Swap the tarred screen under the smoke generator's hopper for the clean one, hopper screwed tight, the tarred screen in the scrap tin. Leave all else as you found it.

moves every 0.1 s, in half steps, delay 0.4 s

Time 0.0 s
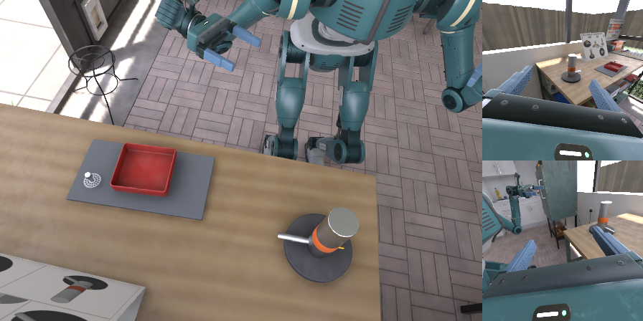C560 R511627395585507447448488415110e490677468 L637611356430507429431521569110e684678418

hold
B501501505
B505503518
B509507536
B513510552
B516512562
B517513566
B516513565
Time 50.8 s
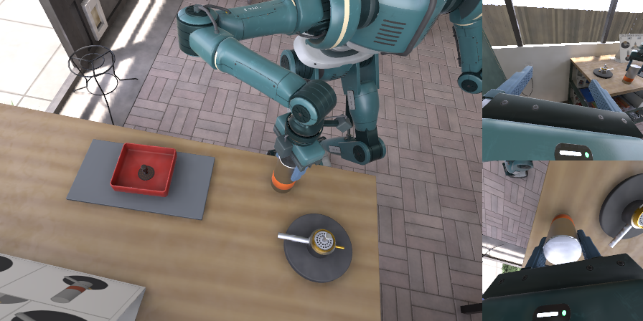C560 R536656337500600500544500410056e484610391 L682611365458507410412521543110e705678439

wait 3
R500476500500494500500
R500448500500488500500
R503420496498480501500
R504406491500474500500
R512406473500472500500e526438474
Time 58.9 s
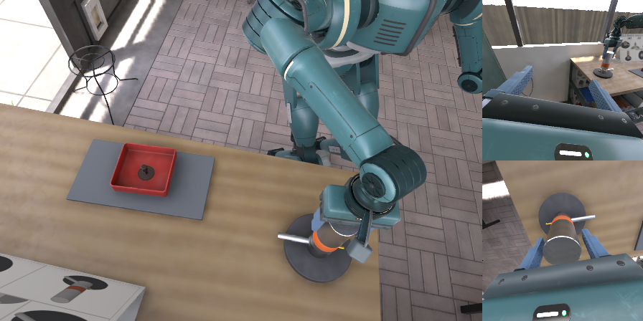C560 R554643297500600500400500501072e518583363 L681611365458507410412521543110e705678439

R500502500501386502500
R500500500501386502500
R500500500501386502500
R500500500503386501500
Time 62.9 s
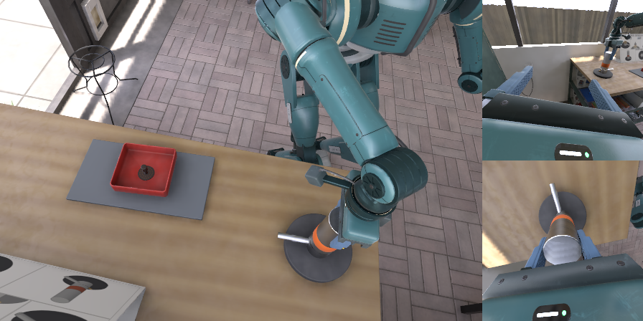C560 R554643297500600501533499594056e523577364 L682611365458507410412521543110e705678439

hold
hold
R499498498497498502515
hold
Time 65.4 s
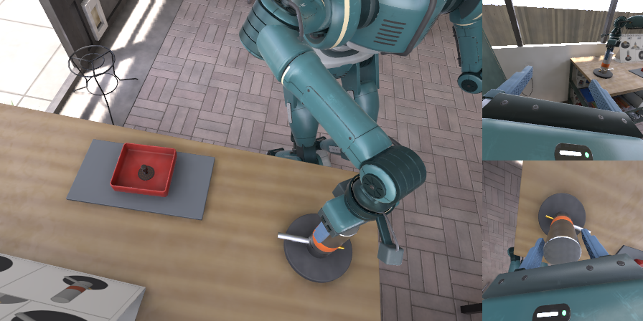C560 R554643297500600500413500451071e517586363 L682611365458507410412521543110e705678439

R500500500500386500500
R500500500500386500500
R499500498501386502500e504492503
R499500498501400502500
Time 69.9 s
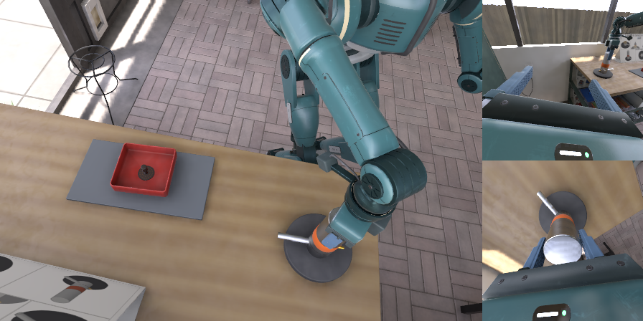C560 R554643297500600501561499579066e525575365 L682611365458507410412521543110e705678440

R500500500500430500500e487516498
R500500500501398502500
R499500498501388502500
R500500500501386502500
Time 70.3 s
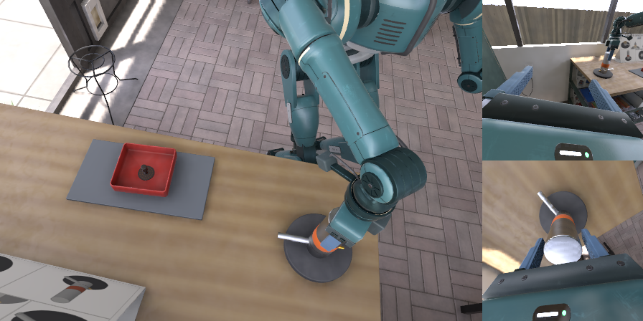C560 R554643297500600500559500581071e524575365 L682611365458507410412521543110e705678440

R500500500501386502500e484520495
R500502500501386502500
R500502500501386502500
R500500500500386500500
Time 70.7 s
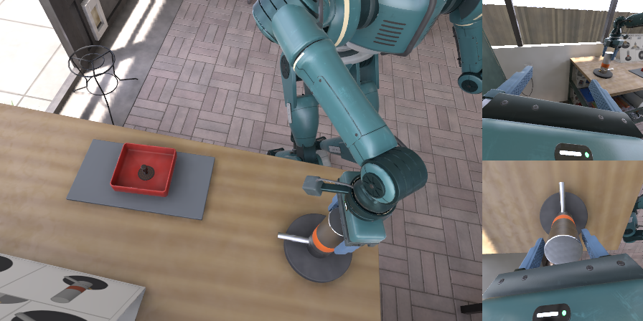C560 R554643297500600500490500600071e522578364 L682611365458507410412521543110e705678439

R500500500502386499500
R498500501501386502500e491518496
R500500500501386502500
R500500500501386502500
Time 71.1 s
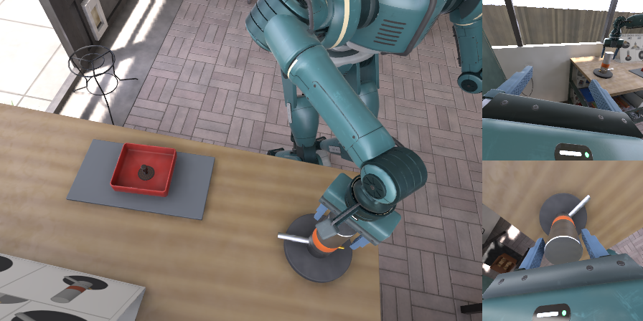C560 R554643297500600500419500559071e520581363 L682611365458507410412521543110e705678439

R500500500500386500500
R500500500500386500500e492512498
R500502500501386502500
R500500500501386502500
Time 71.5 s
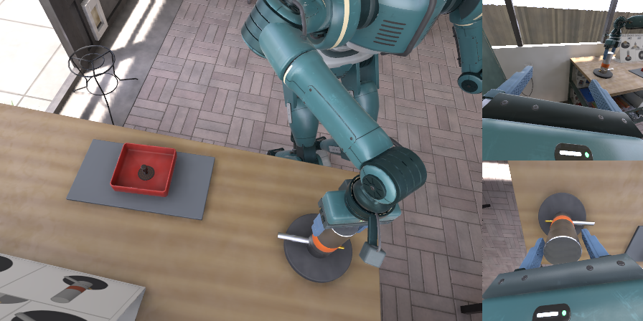C560 R554643297500600500402500480071e518585363 L682611365458507410412521543110e705678439

R500500500501386502500e494514497
R498500501501386502500e497506499
R498502501503386501500
R502498499500386500500
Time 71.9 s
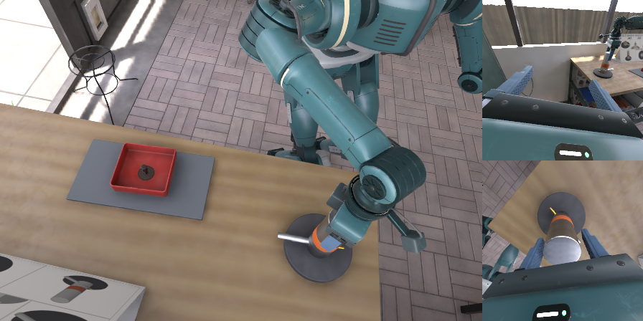C560 R554643297500600500450500414071e517587362 L682611365458507410412521543110e705678439

R500500500500386500500
R498500501501400502500e503494501
R500500500501428502500
R502498499500460500460
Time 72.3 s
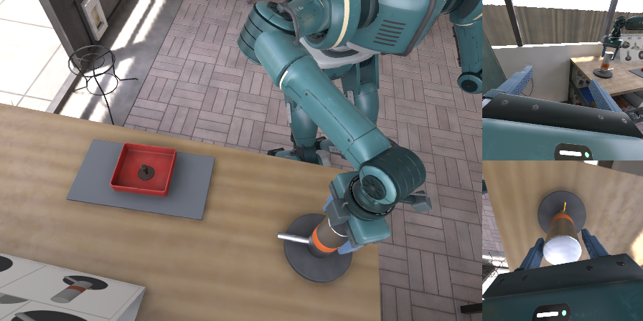C560 R554643297500600500531500405071e516588362 L682611365458507410412521543110e705678439

R499500498500484500460
R497500499500496500460
R500500500500500500460
R500500500500500500490
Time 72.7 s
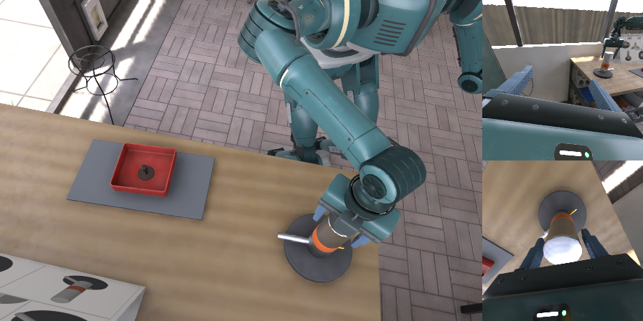C560 R554643297500600500581500442070e516587362 L682611365458507410412521543110e705678439

R500500500500500500490
R500500500500526500490
R500500500500570500500
R500500500499604498500
R500500500499614498500
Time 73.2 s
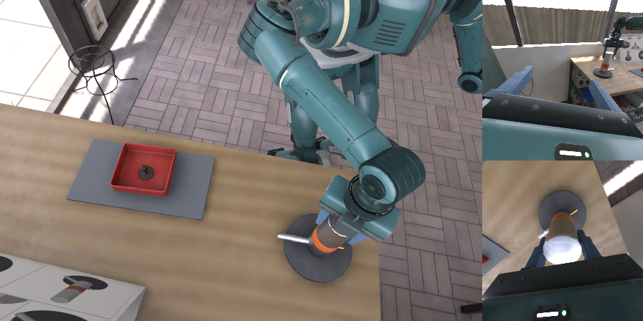C560 R554643297500600500583500445056e516588362 L682611365458507410412521543110e705678439

R502500499499614498500e504490503
R502500499499614498500
R502500499496614497500
R503500496496616497500
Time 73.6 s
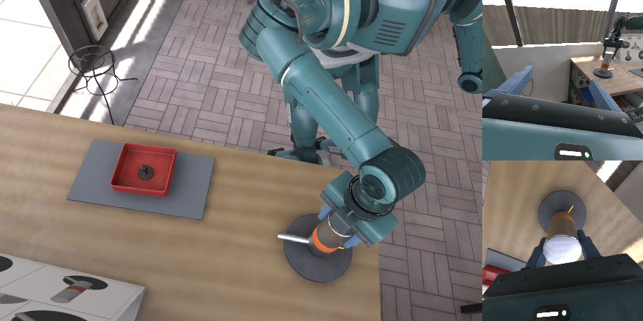C560 R554643297500600500552500415056e517586363 L682611365458507410412521543110e705678439

R503500496496616497500e505488504
R502500495496614500500
R502500495496614500500
R502500495496614500500e507486505
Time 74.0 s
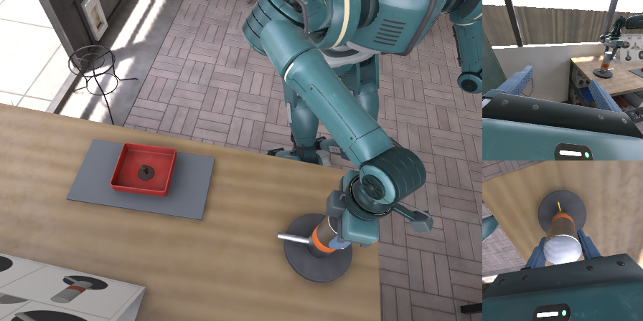C560 R554643298500600501471501404056e518583363 L682611365458507410412521543110e705678439

R499500494496614500500
R499498494496616500500
R499498494497616502500e511486503
R499498494497614502500e503496501
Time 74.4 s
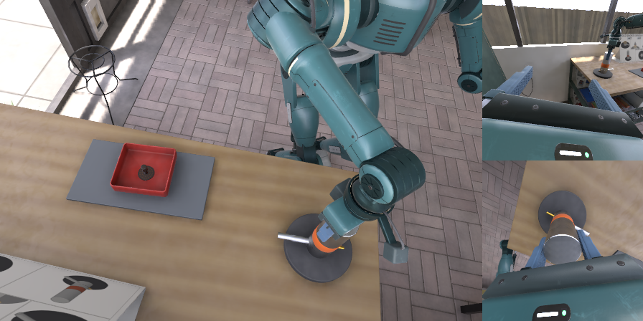C560 R554644298500600502409501458056e520580364 L681611365458507410412521543110e705678439

R499498494498614501500
R497498495497616499500e500498500
R497498495497616499500
R497498495497614499500e497504499
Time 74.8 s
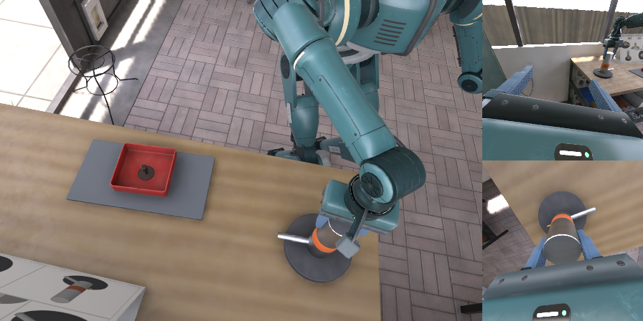C560 R554644298501600501408500540056e522577364 L682611365458507410412521543110e705678439

R497498495497606499500
R498498497497592499500e501496502
R496498497496576500500
R496498497497560502500
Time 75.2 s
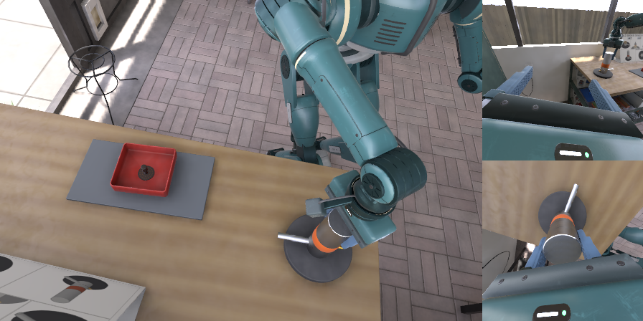C560 R554644298500600501469499595056e523577364 L682611365458507410412521543110e705678440

R496498497497548502500
R498498497497540499500
R499498498497528499500
hold
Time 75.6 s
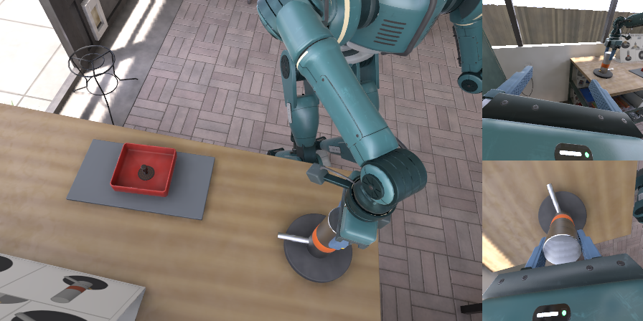C560 R555644297500600501535499594056e524576364 L682611365458507410412521543110e705678439

hold
hold
R500498496497504502525
hold
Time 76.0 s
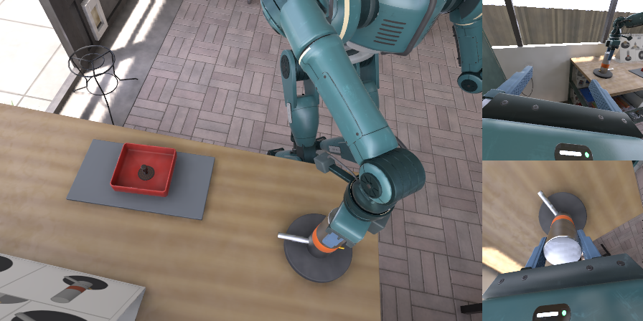C560 R554644298500600501558499581056e525575365 L681611365458507410412521543110e705678439

hold
hold
R500500500500502500500
hold
R501490502500496500500
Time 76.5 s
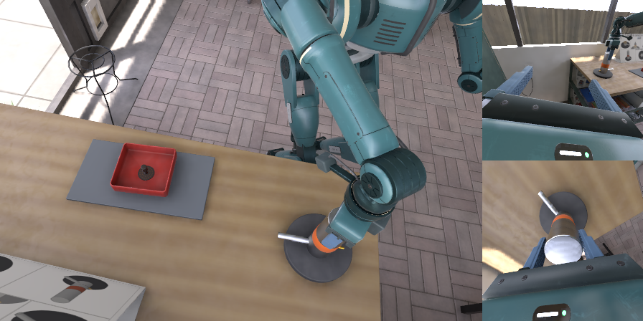C560 R554644297500600501560500580065e525574365 L682611365458507410412521543110e705678439

R501472502500488500500
R501448502500480500500e492498507
R501430502500472500500e490502506
R499428507497466499500e486494512
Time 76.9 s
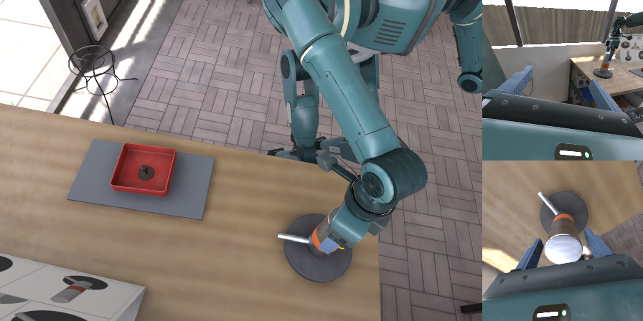C560 R554643297500600500561500580081e525574365 L682611365458507410412521543110e705678439

R500436521494466501500e480482525
R499450535488466502500
R500466546483468503500
R501480555481470504500
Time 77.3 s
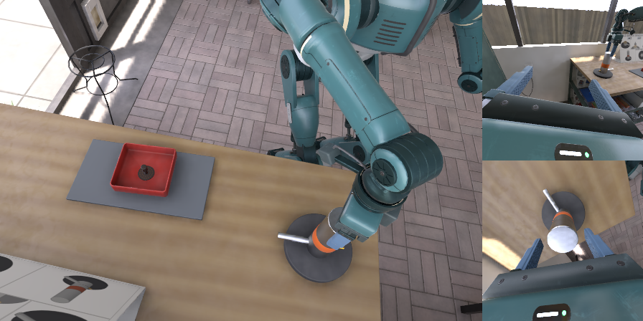C560 R554634297500600500549500587081e524574366 L682611365458507410412521543110e705678439

R501486559481472504500
R499488560480472505500
R500488557480472505500
R501488550484476504500
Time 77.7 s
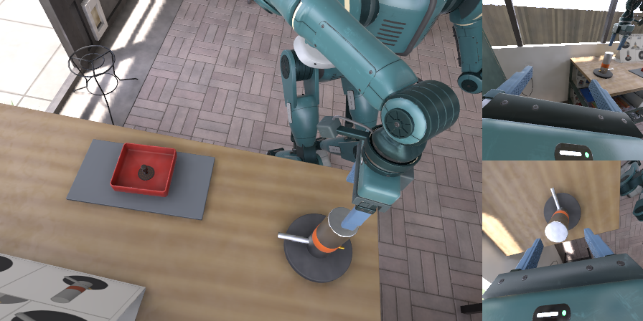C560 R554622304500600491526509596081e517570374 L682611365458507410412521543110e705678439

R500492541489482504500
R500496525493490504500
R500498512497496502500
hold
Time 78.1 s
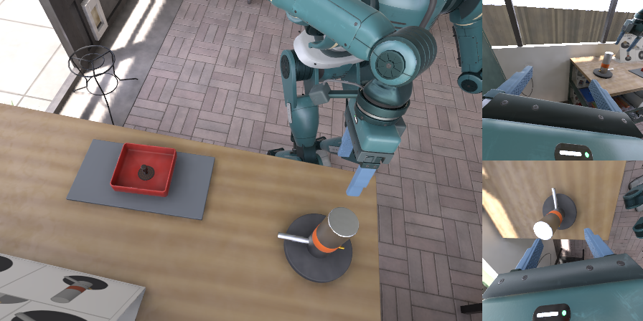C560 R554620316500597475505525597081e504570386 L682611365458507410412521543110e705678439

hold
hold
hold
hold
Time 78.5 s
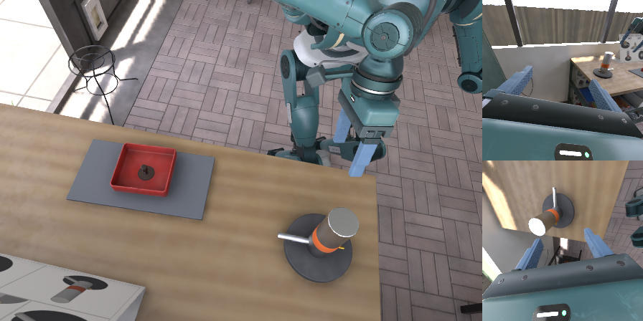C560 R554618322500595469495531595081e500572391 L682611365458507410412521543110e705678439

hold
hold
hold
hold
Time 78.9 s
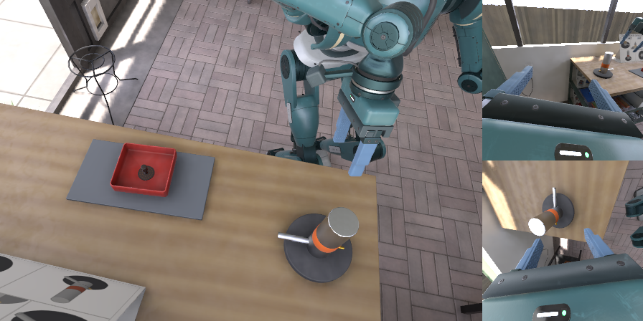C560 R554618322500595469495531595081e500572391 L682611365458507410412521543110e705678439

hold
hold
hold
hold
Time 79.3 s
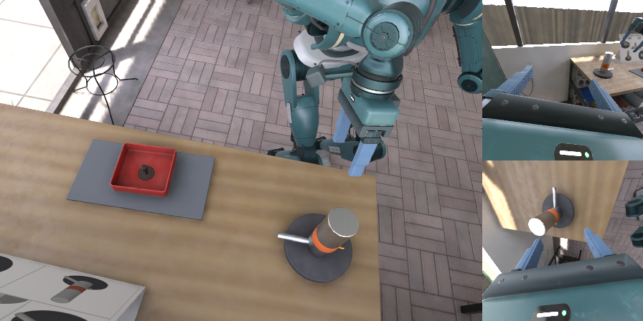C560 R554618322500595469495531595081e500572391 L682611365458507410412521543110e705678439

done
